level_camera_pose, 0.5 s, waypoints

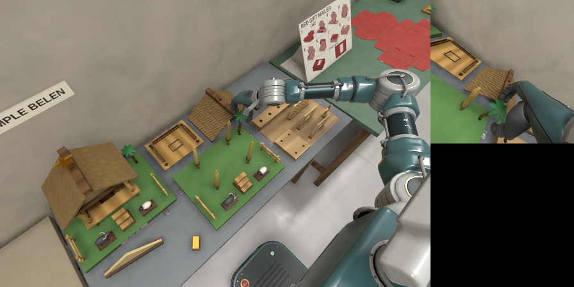R 88 741 571, 1 100 0, -66 0 75, 54, tips 15 12 125, 24 81 125, 6 81 126, -9 41 58, -20 39 54. Base. Camera 897, -2 86 51, 100 2 0
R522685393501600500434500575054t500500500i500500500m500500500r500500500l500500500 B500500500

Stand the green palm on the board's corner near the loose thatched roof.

R522687393500600500434500575039t500508500i499495500m500496499l501500500
